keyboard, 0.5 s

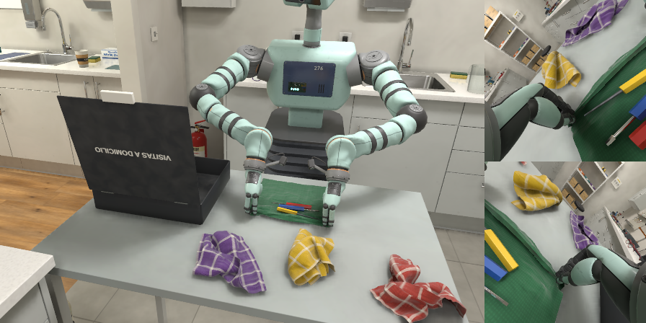R 38 585 901, 0 100 0, -27 0 -96, 0, tips 11 36 105, 18 41 105, 2 41 105. L 239 585 846, 0 100 0, 26 0 97, 0, tips 12 -33 105, 18 -42 105, 3 -38 105. Base. Camera 598, 0 43 90, 100 -1 0

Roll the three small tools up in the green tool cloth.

R> r19 w7 L> d3 r18 w6
